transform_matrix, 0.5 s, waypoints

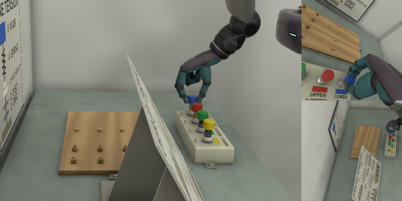R 348 -59 76, 0 0 -100, 97 -23 0, 16, tips 15 31 125, 23 62 125, 6 62 125, -10 42 56, -22 42 51. Base. Camera 511 1062 423, -4 -95 -30, -100 3 5
matrix: 0.235 0.972 -0.002 0.348 0.972 -0.235 0.004 -0.059 0.003 -0.003 -1.000 0.076; gripper: 0.016; thumb: 0.015 0.031 0.125; index: 0.023 0.062 0.125; middle: 0.006 0.062 0.125; ring: -0.010 0.042 0.056; little: -0.022 0.042 0.051
base: 0.000 0.000 0.000

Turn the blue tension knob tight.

matrix: 0.922 0.388 -0.002 0.347 0.388 -0.922 -0.003 -0.060 -0.003 0.002 -1.000 0.075; gripper: 0.001; thumb: 0.017 0.054 0.116; index: 0.022 0.053 0.122; middle: 0.006 0.052 0.121; ring: -0.009 0.041 0.057; little: -0.021 0.042 0.051
base: 0.000 -0.001 0.000
